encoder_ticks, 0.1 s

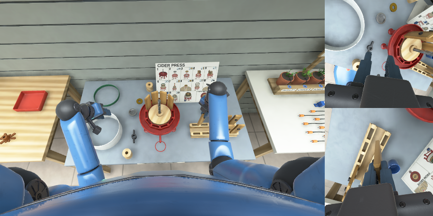R joints 5 7 97 0 -104 -131, 480 -250 250, 0 0 -100, 81 59 0, 11. L joints 19 -6 126 19 -102 9, 442 262 349, 37 -22 -90, 28 -90 33, 30. Torso joints 842. Base. Camera 95 -2 1029, 48 -2 -88, -3 -100 0
2102,2133,3149,2046,863,562,11,2261,1985,3482,2268,884,2147,30,842,0,0,2048

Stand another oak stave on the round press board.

2055,2151,3147,2046,848,506,0,2262,1985,3482,2269,884,2146,30,842,0,0,2048
